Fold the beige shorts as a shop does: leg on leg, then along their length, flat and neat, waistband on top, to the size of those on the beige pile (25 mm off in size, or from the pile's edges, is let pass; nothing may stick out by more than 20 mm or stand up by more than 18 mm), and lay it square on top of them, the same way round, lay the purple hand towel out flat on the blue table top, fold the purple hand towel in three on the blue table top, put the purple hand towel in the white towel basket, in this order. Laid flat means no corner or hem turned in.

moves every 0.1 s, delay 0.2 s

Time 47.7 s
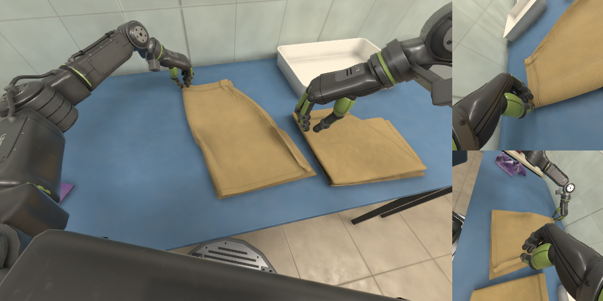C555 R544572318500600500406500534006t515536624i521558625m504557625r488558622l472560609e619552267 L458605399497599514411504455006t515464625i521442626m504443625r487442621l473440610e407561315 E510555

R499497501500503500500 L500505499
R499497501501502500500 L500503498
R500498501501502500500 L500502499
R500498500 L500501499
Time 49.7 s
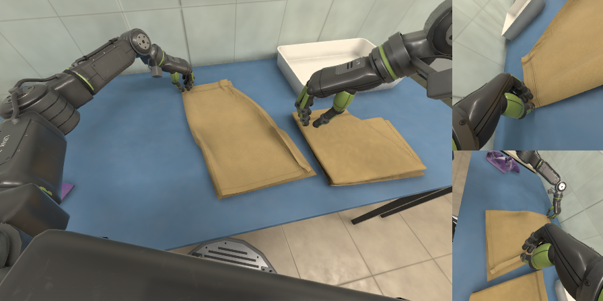C555 R543571319500600500408499539006t515536624i521558625m504557625r488558622l472560609e619552267 L458609399498599514411504455005t515464624i521443625m504443625r487442621l473440610e407562315 E510555

Rt500476500i500524500m500524500r500520500l499519501 L499499498t500530499i499472499m500480500r500476500l500481500
R499499500500501500500t500466500i500528501m500529500r500534500l500528500 L499496499t500538499i499458497m500468500r500469501l500472499
R499499500500502500500t500467500i500530500m500530500r500529501l500531495 L500492499500499500500t500533500i498454495m500467500r501474501l500473496
R499499500500503500500t500479500m500522500r500518500l500519495 L501488499t500518500i499467494r501482499l500482495
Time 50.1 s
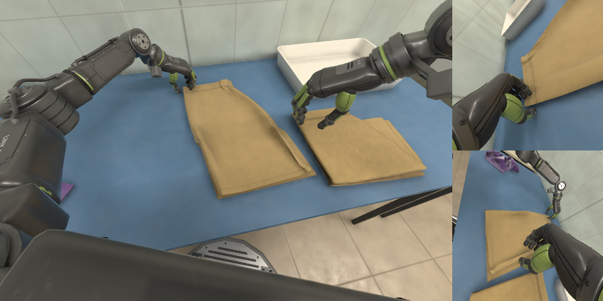C555 R543571319500600500408500540049t515515625i521579626m504579626r488579622l471580611e619552267 L458608399497599514411504455054t515489624i521417625m504422626r487420622l472420610e407562314 E510555

R498499499500504500500t500489499i500513499r500511499l501510496 L500485498500498500500i500494500r500487499l500489495
R497499500500504500500l500504498 L501482497i501509504
R496499501500505500500 L501481497500498500500i501511505
R494499503500509500500l500502499e499494503 L500479494500495499500i501507502
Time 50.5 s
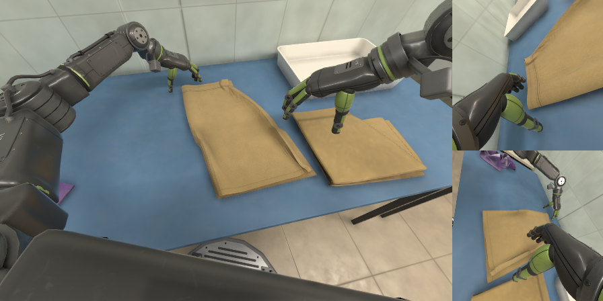C555 R542571320500600500411500545093t515493624i521601625m504601626r488601622l472599605e619551267 L458603398497599514412504453096t515507624i520392623m504399626r488399622l472400605e405560314 E510555

R493499504500513500500 L500477491499492499500l500499500
R491499504500515500500 L498475487499491499500
R489499505501515500500 L498476483499491499500
R487499506501515499500 L497475479499490498500
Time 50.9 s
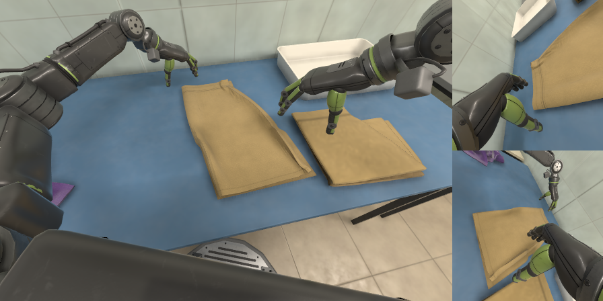C555 R539571322500600500420500560094t515492624i521601625m504601626r488602622l472601604e618549269 L458594395497599512417504444093t515507624i521399625m504399625r487398622l472398604e401556312 E510555

R486499506500515499500 L497476476498490498500e481487487
R485499506500515500500 L496477474498491498500
R485499507500514500500 L495479472498491499500
R485499507501514500500 L495481471498491499500
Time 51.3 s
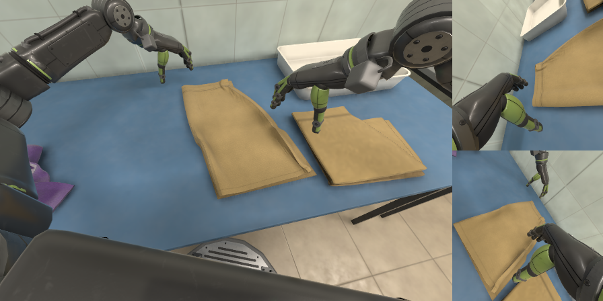C555 R533571325500600500436500577094t515492624i521601625m504601626r488602622l472601604e614546275 L456583385498599510427505432093t515507624i521399625m504399625r487398622l472399604e392550306 E510555

R485499506501515500500 L495484472498491499500
R487499505500515500500e486489514 L496487473498490498500
R487499505500516500500 L496489473498489498500
R488499504500516500500 L495491473498488499500
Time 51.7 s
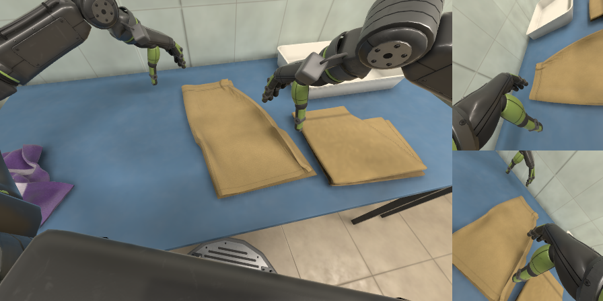C555 R527571328500600500454500589094t515492624i521601625m504601626r488602622l472601604e608543281 L454577373498600507438505422093t515507624i521399625m504399625r487398622l472399604e385548299 E510555

R488499504500516500500 L495492473498488500500
R488499504501516500500 L495492472498488500500
R488499503501516500500 L494493471498488499500
R489499503500516500500 L493494471498488499500
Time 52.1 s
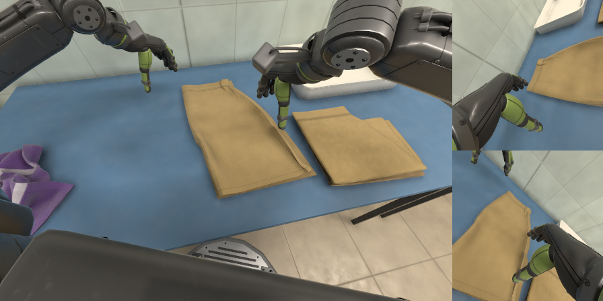C555 R521571330500600500478500597094t515492624i521601625m504601626r488602622l472601604e600539288 L451574361498600505453503412093t515507624i521399625m504399625r487398622l472399604e380546293 E510555

R490499503500515500500 L493495472498488499500
R491499502500513500500 L494495474499490500500
R492499501500512500500 L495496477499491500500
R493499501500510500500 L497497480498492500500
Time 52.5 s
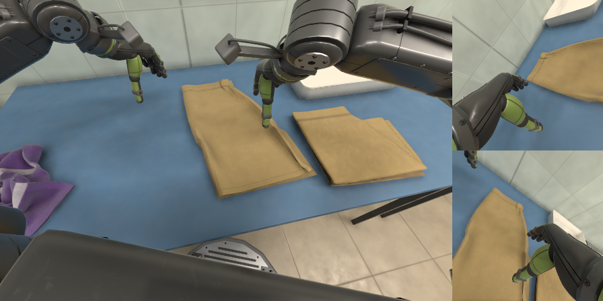C555 R516571332500600500500500600094t515492624i521601625m504601626r488602622l472601604e591536294 L448572349499600503469502405093t515507624i521399625m504399625r487398622l472399604e376546287 E510555

R494499501501508500500 L497498483498494500500e495496492
R496499501501506500500 L497499486499495500500
R497499500500505500500 L498499488499496499500
R498499499500504500500 L499499491
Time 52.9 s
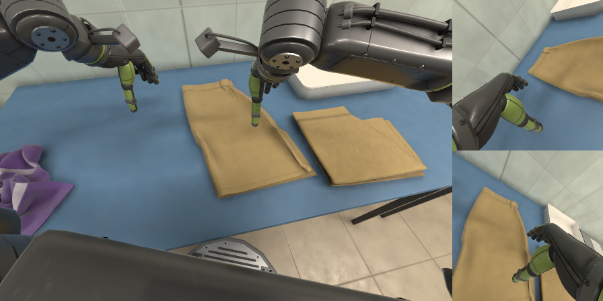C555 R514571333500600500513500599094t515492624i521601625m504601626r488602622l472601604e586535296 L446571342500600501480501402093t515507624i521399625m504399625r487398622l472399604e375545284 E510555

R499499499 L500498494500499500500
R500499499500501500500 L500498497
hold
hold
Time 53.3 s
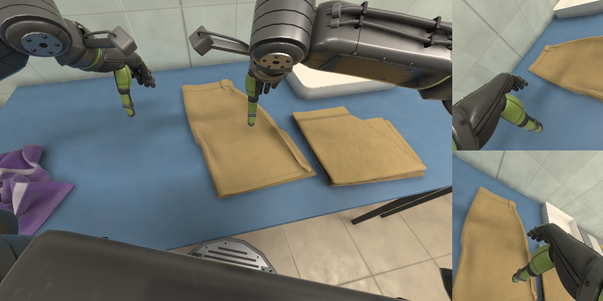C555 R513571333500600500517500598094t515492624i521601625m504601626r488602622l472601604e584534297 L445571339500600500482500402093t515507624i521399625m504399625r487398622l472399604e374545283 E510555

hold
L501499499
R502499499 L502499499
L503499499
hold
L501499499
hold
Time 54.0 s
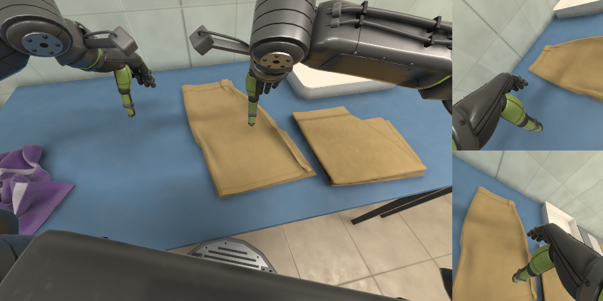C555 R513571333500600500517500598094t515492624i521601625m504601626r488602622l472601604e584535297 L446571339500600500482500402093t515507624i521399625m504399625r487398622l472399604e374545283 E510555

hold
B499497504
B495487516
R502499498 B491473532
B487461548
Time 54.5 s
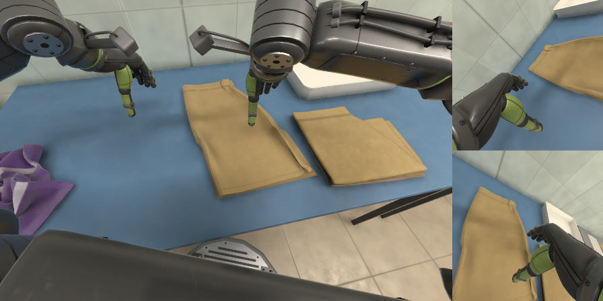C555 R513571333500600500517500598094t515492624i521601625m504601626r488602622l472601604e586534296 L446572339500600500482500402093t515507624i521399625m504399625r487398622l472399604e375545282 E510555

B485452558
B483446565
B484445566
B485449562
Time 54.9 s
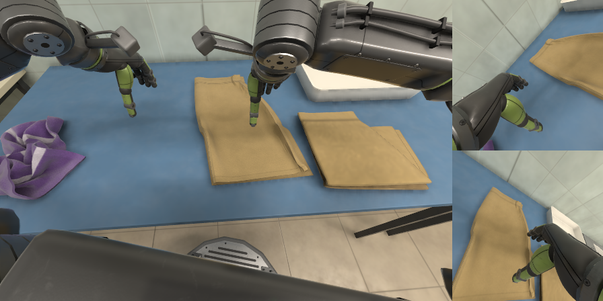C555 R514571333500600500517500598094t515492624i521601625m504601626r488602622l472601604e585535297 L446571339500600501482501402093t515507624i521399625m504399625r487398622l472399604e375545284 E510555

B487456554
B489466542
B493479526
B497492510
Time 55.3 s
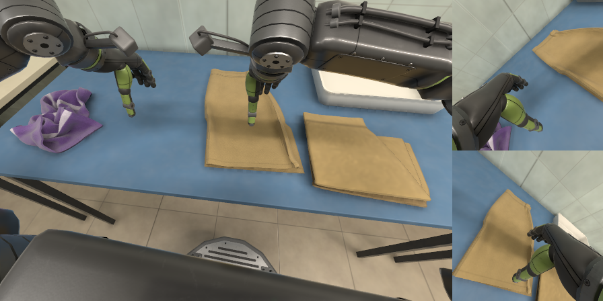C555 R513571333500600500517500598094t515492624i521601625m504601626r488602622l472601604e583535298 L445571340500600501482501402093t515507624i521399625m504399625r487398622l472399604e373545284 E510555

hold
hold
hold
hold
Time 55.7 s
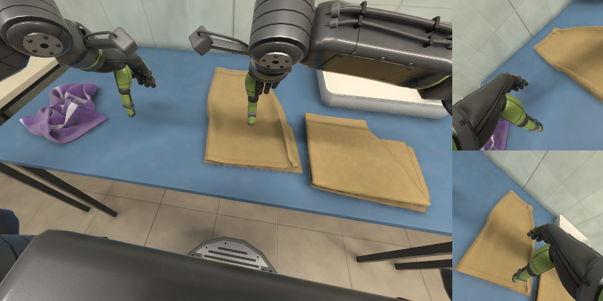C555 R513571333500600500517500598094t515492624i521601625m504601626r488602622l472601604e584534297 L446572340500600500482500402093t515507624i521399625m504399625r487398622l472399604e374545283 E510555

hold
hold
hold
L500499499500499500500
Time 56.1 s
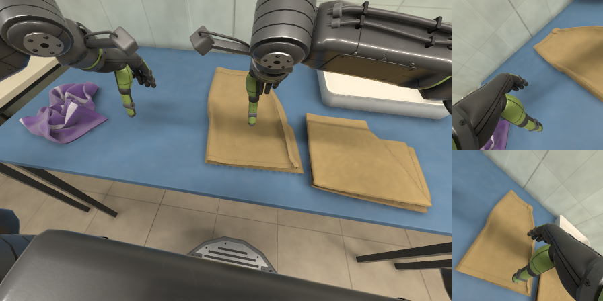C555 R513571333500600500517500598094t515492624i521601625m504601626r488602622l472601604e584535297 L446571339500600500482500402093t515507624i521399625m504399625r487398622l472399604e374545283 E510555

hold
E497499
L501499499500501500500 E479497
E451494
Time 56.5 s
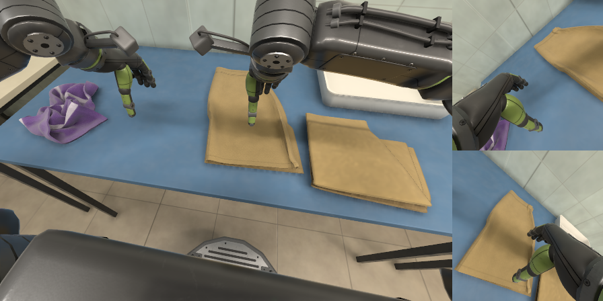C555 R513571333500600500517500599094t515492624i521601625m504601626r488602622l472601604e584535297 L445571339500600500483500401093t515507624i521399625m504399625r487398622l472399604e374545283 E510555

E424491
E415489
E428491
hold
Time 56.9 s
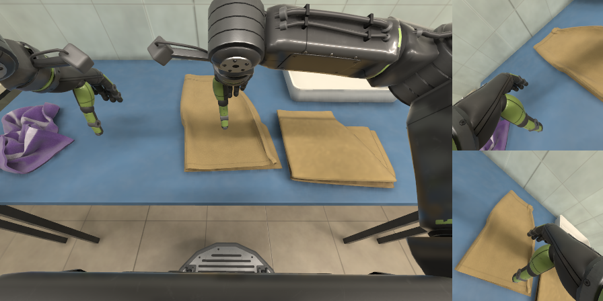C553 R486572333500600500491500600094t515492624i521601625m504601626r488602622l472601604e564535317 L419572322500600500508500400093t515507624i521399625m504399625r487398622l472399604e365545248 E495553

hold
hold
hold
hold
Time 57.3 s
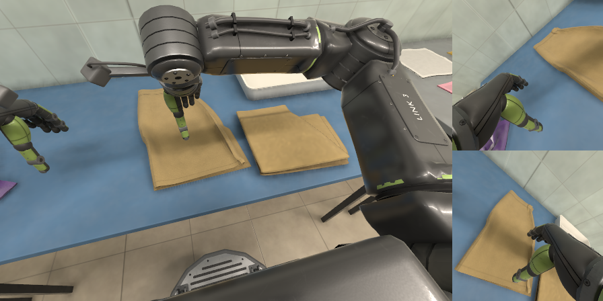C552 R470572330500600500476500597094t515492624i521601625m504601626r488602622l472601604e550536326 L406573309500600500523500403093t515507624i521399625m504399625r487398622l472399604e364546228 E486552

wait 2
R502499501 L503499502
R503500504 L505500505
R504502508500500501500 L508501509500499500500
R505503512 L511502514501499499500
R507504517500499502500 L515504519501499499500
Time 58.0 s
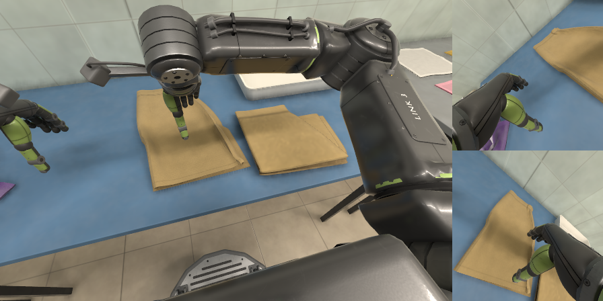C552 R471572332500600500476500597094t515492624i521601625m504601626r488602622l472601604e551536326 L407573311500600500523500403093t515507624i521399625m504399625r487398622l472399604e364546231 E486552

R508506520 L518505523501499498500
R509508524500499502500 L520507528501499498500
R510509526500498503500 L522509531501499498500
R510511528500498503500 L523511532502498498500
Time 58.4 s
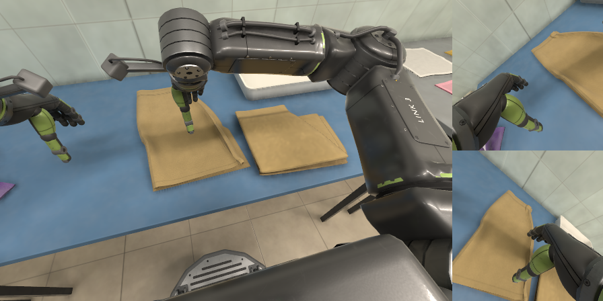C552 R473575340498600500475500597094t515492624i521601625m504601626r488602622l472601604e557540327 L414575320503600501525501403093t515507624i521399625m504399625r487398622l472399604e366546243 E486552

R510513528499499503500 L523512532502498498500
R510513526500499504500 L522512530502499497500e514504530
R509513523500498504500 L520513528502499497500e513502525
R508514521500498503500 L518513524502498498500e512505522
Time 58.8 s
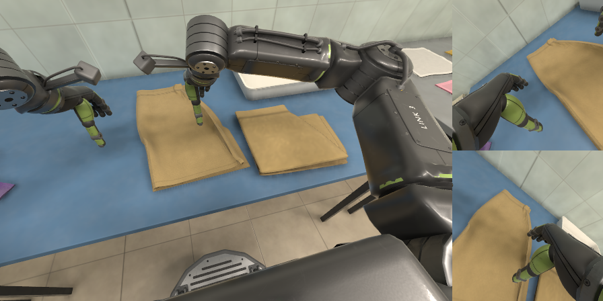C552 R477581352493600499473500596094t515492624i521601625m504601626r488602622l472601604e564546326 L424581334506600503527501404093t515507624i521399625m504399625r487398622l472399604e372547258 E486552

R507514519500499503500e510507498 L516513521502498498500
R506515515500499503500e509508499 L513514518502498497500
R505515513500499503500 L511515515501498497500
R503517509500498503500 L508516511501498497500
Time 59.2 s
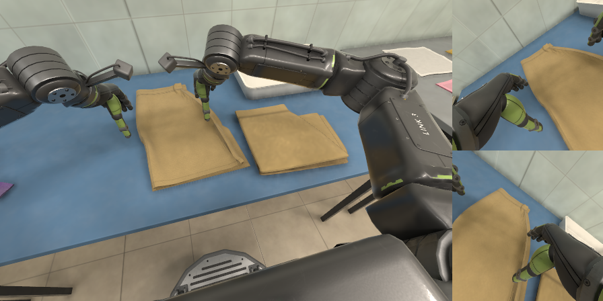C552 R480587361489599498470498595094t515492624i521601625m504601626r488602622l472601604e569550325 L431587345510599506530502405093t515507624i521399625m504399625r487398622l472399604e377550267 E486552

R502515506500498503500 L505515508502498498500
R502515503 L503515504
R501515502500500501500 L502516502501500499500
R500515501 L502515501
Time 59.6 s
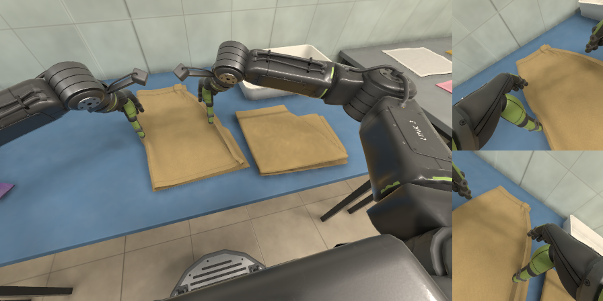C552 R481595365485599497468498595094t515492624i521601625m504601626r488602622l472601604e571556324 L434594350513599507532503405093t515507624i521399625m504399625r487398622l472399604e379554269 E486552

R500515500 L501514501
R500514500 L501513500
R501513500 L501513500
R501511499 L501511500
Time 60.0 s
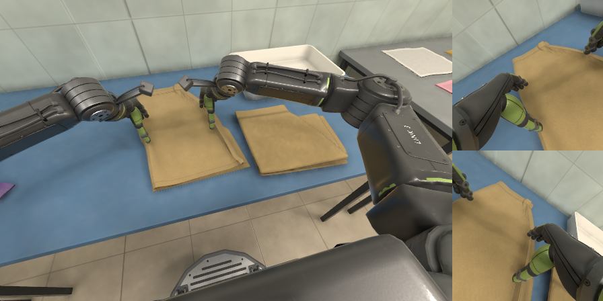C552 R481602366484599497468497595094t515492624i521601625m504601626r488602622l472601604e571559324 L435601351514599508532503405093t515507624i521399625m504399625r487398622l472399604e379558269 E486552

R500509500 L501510499
R500509500 L500508499
R500508499e500500500 L500507500
R501505499e500499500 L500505500
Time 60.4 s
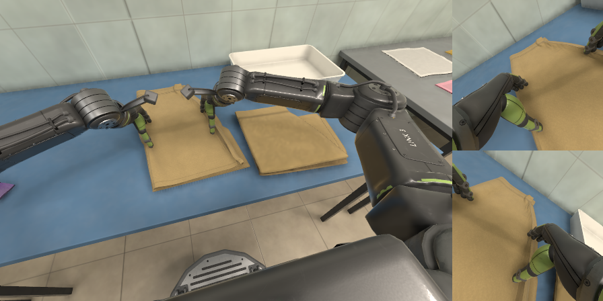C552 R481607367484599497468497595094t515492624i521601625m504601626r488602622l472601604e571562323 L435607351514599508532503405093t515507624i521399625m504399625r487398622l472399604e380560269 E486552

R501503499 L501503499
R500503499 L501503499
R500502499 L500503499
hold
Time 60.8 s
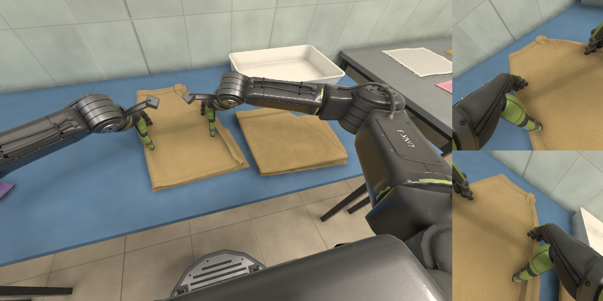C552 R481610367484599497468497595094t515492624i521601625m504601626r488602622l472601604e571562323 L435609351514599508532504405093t515507624i521399625m504399625r488398622l472399604e380561270 E486552

Rt500501500 Lr500501500
R500501499m500500499 L500501499
Rt499501500
hold
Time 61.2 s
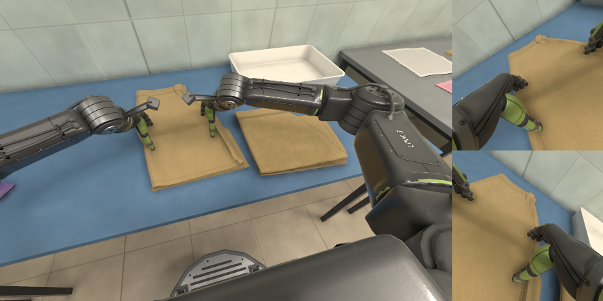C552 R481610367484599498468497595094t515492624i521601625m504601625r488602622l472601604e571562324 L435610351514599508532504405093t515507624i521399625m504399625r488398621l472399604e380562270 E486552

Rt500512500i500489500m500489500r500490500l500492504 Lt500489500i500511500m500511500r500511500l500508504
R500501499500500500500t500514500i500488500m500486501r500489500l500490504 Lt500487500i500513500m500512500r500513500l500509504
Rt500513500i500489500m500486501r500489500l500490504 Lt500488500i500511500m500512500r500513500l501510504
Rt500513500i500489500m500487501r500489500l500490502 L500500499t500489500i500511500m500512500r499513500l501510502
R501502499500500500500t500513500i500489500m500488500r500489500l500492501 Lt500489500i500511500m500512500r500512500l500508501
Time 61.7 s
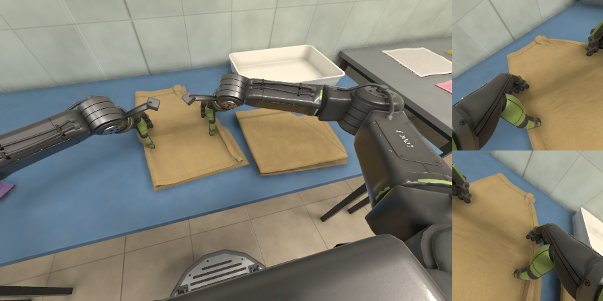C552 R480610367484599498468497595072t515503624i521589625m504591625r488591622l472591608e571563324 L435610351514599508532503405070t515495624i521411625m504409625r488410621l472408608e380562270 E486552

Rt500507500i500491500m500489500r500490500 Lt500495500i500504500m500510500r500505500l500506500
Rt500505500m500495500r500495500l500496500 Lt500496500i500504500m500505500r500504500l500505500
Rt499504500m500495500l500497500 Lt500497500m500503500
hold
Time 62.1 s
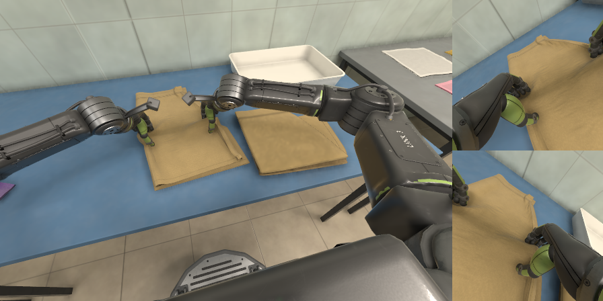C552 R480610367484599499468496595054t516511624i521578626m504581625r488579622l472583609e571563324 L435610351514599508532503405052t515488625i521420626m504420626r488420621l473417609e380562270 E486552

Rt500504500i500497500m500499500r500495500l500494500 Lt500493499i500504499m500503499r500506500l500506500
Rt501513499i500492499m500497500r500494500 Lt501484498i500509499m500506499r500506500l500506500
Rt501522497i500488498m500494499l500495500 Lt501480496i500511498m500508498r500506500l500506500
Rt501523496i500488498m500492499r500496500l500497500 Lt500488498i500508499m500507499r500505500l500505500
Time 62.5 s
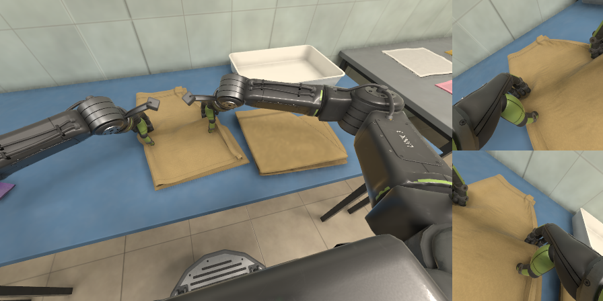C552 R480610367484599498468496595048t516514624i521575626m504580625r488575622l472576609e571563324 L435610351514599508532503405041t516480624i521425625m504423625r488425622l473424609e380562270 E486552

Rt500512498m500493500r500494500l500495500 Lt500497500i500504500m500506500r500506500l500506500
Rt500501500i500496500m500494500r500493500l500494500 L501499499t499504502r500506500l500506500
Rt499496501m499495500r500493500l500493500 L501499499501500501500r500506500l500505500
Rt499495502 Lt500503501m500502500r500505500l500504500
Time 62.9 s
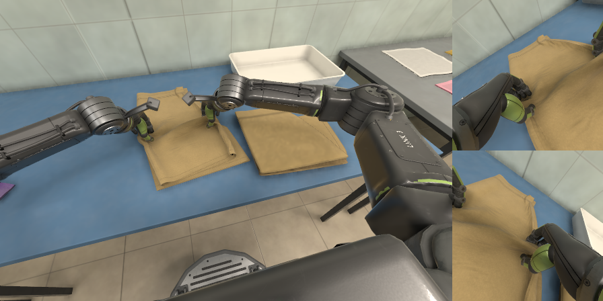C552 R480610367484599499468496595020t516533622i521564624m505573624r488569622l472571609e571563323 L435610351514599508532503405023t516470623i521433624m504431624r488432622l473431609e380562269 E486552

Rt499495502i500500501r500496499l501496500 L501499499500500500500t500502501r500504500l500503500
Rm500498501 Lt500503501i500500501m500502501
Rm500498501r500497500l500498500 Ll500502500
Rr500497500l500498500 Lr500502500l500502500
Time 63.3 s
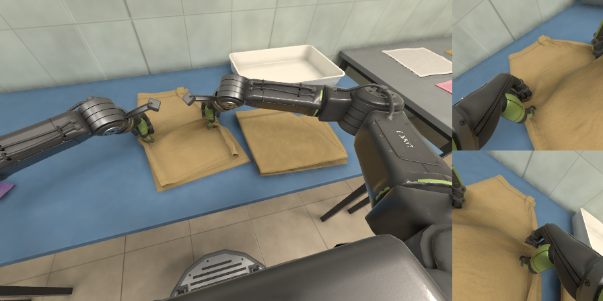C552 R480610367484599499468496595024t515528624i521564625m504570625r488564621l473565609e571563323 L435610351514599509532504405025t515473624i521433625m504433625r488437622l473435609e380562269 E486552

Ri500499500m500497500l500498500 Lt499500500i500502500m500502500r500503500l500502500
Rr500498500l500498500 Ll500502500
L500500499m500502500
Lr500502500
Rr500499500 Lt500499500l500501500
Lm500501500
Li500501500
Rt499500500i500499500m500498500l500499500 L500499499
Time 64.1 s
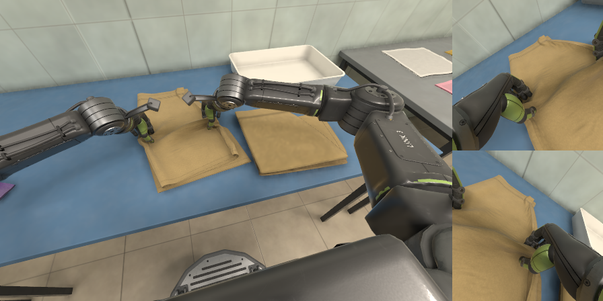C552 R480610367484599499468496595022t515528624i521563625m504568625r488560622l472562609e571563323 L435610351513599509532504405022t515473624i521435625m504435626r487440622l472439609e380562269 E486552

R501502498501500500500t500507499i500496499m500497500 L500496499t500504500i500496500m500496500r500496500l499495501
R501502497502500501500t501514496i500492498m500495499 L500492499500500501500t500513501i500486501m499486501r500486501l499486502
R502502497502500501500t502521493i500489496m500493498r500499500 L501491500t500518500i500479500m500484500r500481500l498477501
R502501498502500501500i500490497m500493498r500498500l500499500 L502492500500500501500t500516500i500483500m500483500r500479499l499479499
R501501499502500500500m500494499r500497500l500498500 L502494500m500490499r500486499l501487498
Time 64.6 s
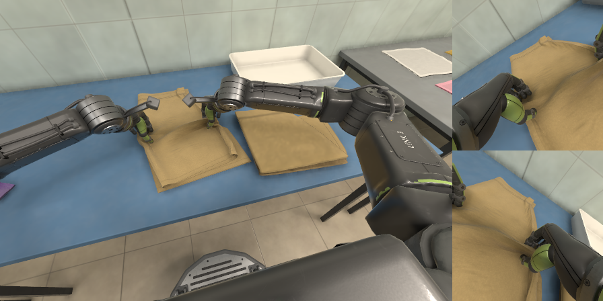C552 R481610367483598501468493594008t516538621i521557624m504564624r488560622l472561609e572563323 L435608351513599508532504405045t515484625i521423626m504424626r487427623l471424611e380561270 E486552

L502496499500499501500r500492499l502494498
Rt501512496i499491498m500496500r500497500l500498500 L502497499
Rt501513495i499490497l500498500 L502498498500500501500
Rt501514495m500496499r500497499l500498500 L502498497
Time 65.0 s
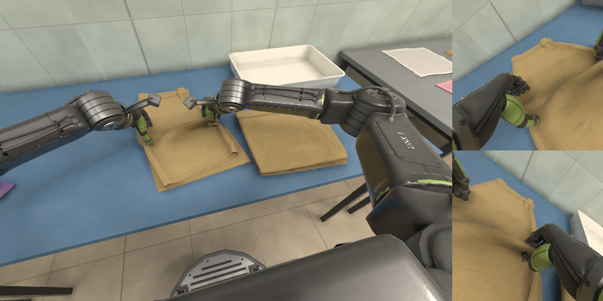C552 R481610367483598503468491594005t516539621i521557624m504560624r488558622l472559609e572564323 L435606351511599508533504406064t515493625i521414626m504414625r487413622l472411609e380560271 E486552

Rt501515495i499489497m500495499r500496499l500497500 L502498497500500501500
L502498497
Rt501516494i499488496r500496500 L503499497500500501500
Rt501517493m501495498r500496499l501498500 L503499497
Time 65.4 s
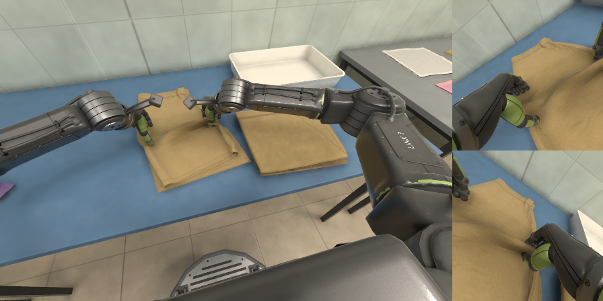C552 R481610367482598503468491594004t516538622i521556625m504559624r487556622l472556609e572564323 L436606350510599508533505406064t515493625i521414626m504414625r487413621l472411609e381560271 E486552

Ri500488495r500496499 L503498497500500501500
L502498497
Rl500499500 L502499497500499501500
R501502498t501518493 L502500498
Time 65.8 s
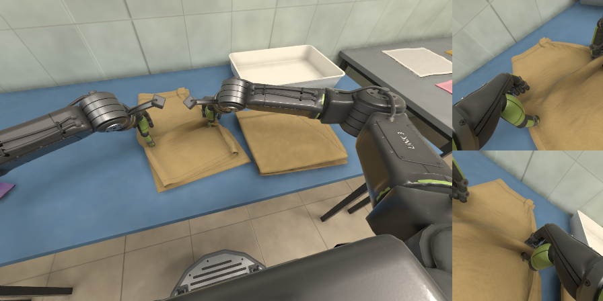C552 R481610367482598503468491594003t516538623i522555625m504557624r487554622l473554609e572564323 L437606349509599508533505406064t515493625i521414626m504414625r487413621l472411609e381560271 E486552

L502501499
Rm500495498 L501503498
R501502499500500500500 L501505498e500500500
L501507499
